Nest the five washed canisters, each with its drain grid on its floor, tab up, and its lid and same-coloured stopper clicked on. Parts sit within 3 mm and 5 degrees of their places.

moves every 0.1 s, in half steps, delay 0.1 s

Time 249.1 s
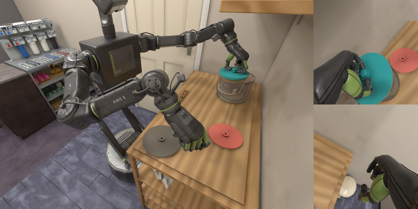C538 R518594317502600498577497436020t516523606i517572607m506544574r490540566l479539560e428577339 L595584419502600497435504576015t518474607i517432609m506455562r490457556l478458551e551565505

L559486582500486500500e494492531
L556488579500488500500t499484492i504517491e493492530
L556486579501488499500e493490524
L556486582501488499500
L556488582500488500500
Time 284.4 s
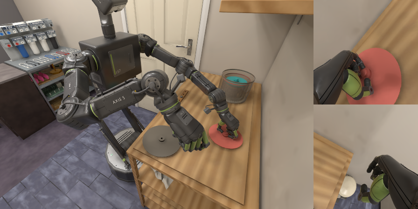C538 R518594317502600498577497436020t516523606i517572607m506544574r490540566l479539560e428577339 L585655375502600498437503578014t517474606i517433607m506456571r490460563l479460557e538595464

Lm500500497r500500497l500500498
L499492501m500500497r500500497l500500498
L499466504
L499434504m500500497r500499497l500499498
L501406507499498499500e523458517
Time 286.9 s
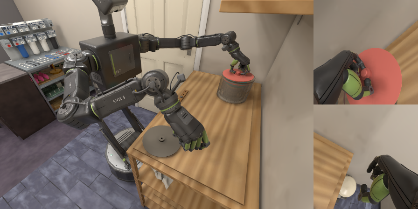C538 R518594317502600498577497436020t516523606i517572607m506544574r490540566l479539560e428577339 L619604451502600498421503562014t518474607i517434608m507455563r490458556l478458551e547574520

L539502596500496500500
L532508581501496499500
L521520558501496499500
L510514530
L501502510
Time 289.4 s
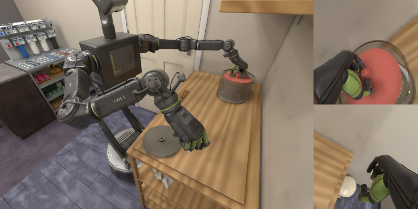C538 R518594317502600498577497436020t516523606i517572607m506544574r490540566l479539560e428577339 L631620467503600497419504559014t517473606i517433608m507455563r490457556l478458551e546578523

hold
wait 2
L497510500
L497522500
L496534501
L497544500
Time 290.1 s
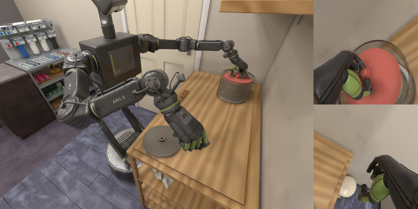C538 R518594317502600498577497436020t516523606i517572607m506544574r490540566l479539560e428577339 L631620467504600497419505559014t517473606i517433608m507455563r490457556l478458551e546579523

L497544500t501489497
L499540501
L499530501
L499518501
L499508501
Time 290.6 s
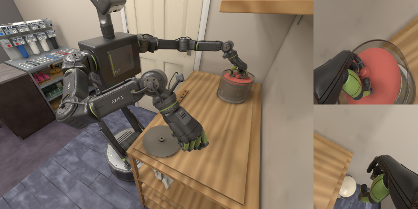C538 R517594317503600498577497436020t516523606i517572607m506544574r490540566l479539560e429577339 L631621467504600497419505558014t517473605i517432607m507455563r490457556l478458551e546579522

L497498500
L496496501
hold
L496498501
hold
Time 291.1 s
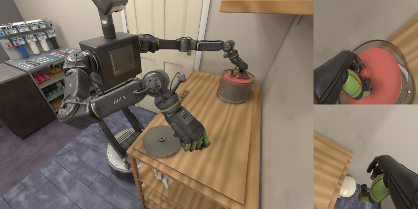C538 R518594317502600498577497436020t516523606i517572607m506544574r490540566l479539560e428577339 L631620467503600498419504559014t517473606i517433608m507455563r490457556l478458551e546579523

hold
L497496500
hold
hold
L497496497
L497496494
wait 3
L497496494
hold
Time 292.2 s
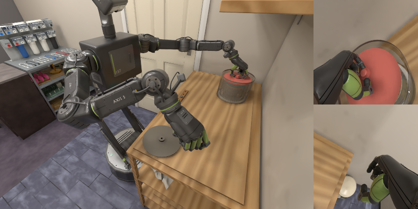C538 R518594317502600498577497436020t516523606i517572607m506544574r490540566l479539560e428577339 L631620467503600498419504559014t517473606i517433609m507455563r490457556l478458551e546579522

L497496494
L496496496
hold
hold
hold
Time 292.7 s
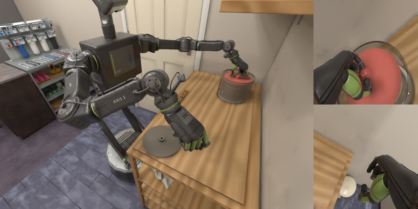C538 R518594317502600498577497436020t516523606i517572607m506544574r490540566l479539560e428577339 L631620466503600498419504559014t516473606i517433609m507455563r490457556l478458551e546579522

hold
L496496501
L496496504
hold
L496496504
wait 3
Lt501491496i502510495
Lt500497499i500504499
L497496500t500501500i500499500
Lt500504500i500497500
Li499496500
Lt499503500
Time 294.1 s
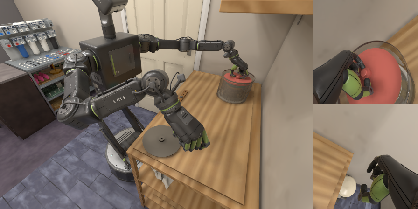C538 R518594317502600498577497436020t516523606i517572607m506544574r490540566l479539560e428577339 L631620466503600498419504559016t517475606i517431609m507455563r490457556l478458551e546579523

Lt500501500m500500502r500501501l500501501
Li500500499m500501506r500500503l500500503
Lr500501504l501502505
Lm500500506r500501503l500501503
L497494500m500500506r500503504l501502504
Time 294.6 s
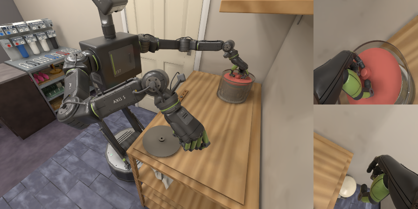C538 R518594317502600498577497436020t516523606i517572607m506544574r490540566l479539560e428577339 L631620466503600498419504559020t517477606i517429608m507456568r490458559l478459554e546579523

Lr500502504l501501504
L497494500l501501503
Lm500500501r500500502l500500502
Lr500500502l500500501
L496492499t501496500i501503500
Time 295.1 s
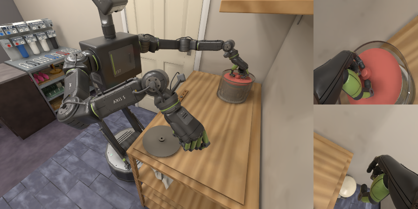C538 R518594317502600498577497436020t516523606i517572607m506544574r490540566l479539560e428577339 L631620466503600498419504559020t517477606i517429608m506456574r490460565l478461559e546579522

L496470499t501492498i502508497m500500499r500499500l501500499
L493444501500502500500t500497500i500503500m500500501r500500501l501500500e506474497
L475428500500512500500t500491497i501509496m500500499r500500499l500500499
L451428496500524500500t500502501i499498501m500500501r500500501l500500501
L424458494500536500500
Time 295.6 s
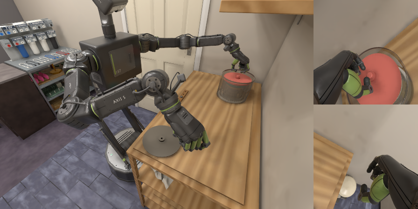C538 R518594317502600498577497436020t516523606i517572607m506544574r490540566l479539560e428577339 L628608466503600497423504563007t517469605i518437605m507456573r490460565l479461559e546574524

L404492494500546500500
L395518494500556500500
L397526493500562500500
L400530493500564500500
L404530491501566501500
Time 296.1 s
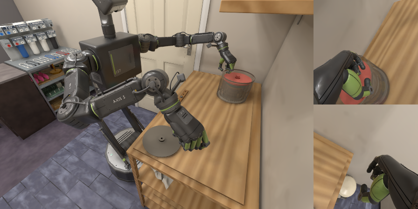C538 R518594317502600498577497436020t516523606i517572607m506544574r490540566l479539560e428577339 L603609465502600497460504592014t517474606i517433607m507456574r490460566l479461560e540574538

L407530491500568503500
L408528493500568503500
L411528493500568500500
L412530494500566500500
L411530493500566503500e503506494
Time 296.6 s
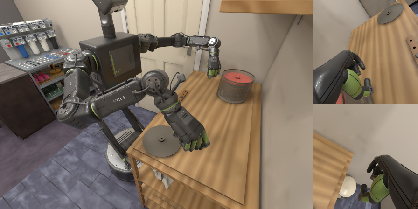C538 R518594317502600498577497436020t516523606i517572607m506544574r490540566l479539560e428577339 L579617463500600496521503598014t517474606i517433607m507456574r490460566l479461560e537576542

L410530491501566501500
L410532491500568500500
L408538493501566501500
L410546494501564501500
L411554493500562500500
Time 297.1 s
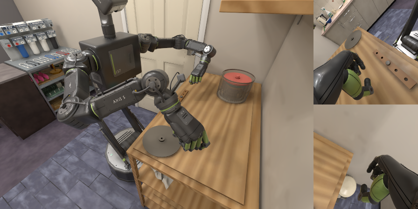C538 R518594317502600498577497436020t516523606i517572607m506544574r490540566l479539560e428577339 L555627461498600498573503568014t517474606i517433607m507456574r490460566l479461560e538579540

L424568494500556500500
L436576496501550501500
L458574497500538500500
L477562497500526500500
L492536500500514500500
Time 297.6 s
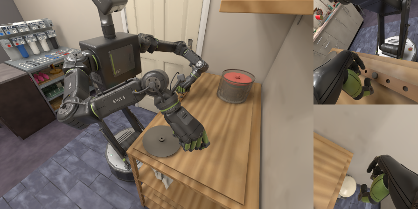C538 R518594317502600498577497436020t516523606i517572607m506544574r490540566l479539560e428577339 L539645460497600499596504529014t517474606i517433607m507456574r490460566l479461560e539587534

hold
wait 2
L499498499
hold
L499502501
L497506506
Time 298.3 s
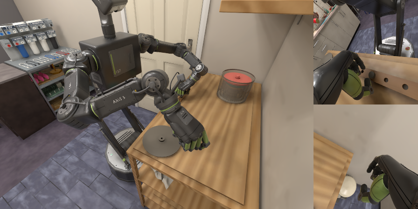C538 R518594317502600498577497436020t516523606i517572607m506544574r490540566l479539560e428577339 L538649460496600499597504525014t517474606i517433607m507456574r490460566l479461560e539590532

L496508507
L496508507
L497508506
L497508503500498500500
L497508500
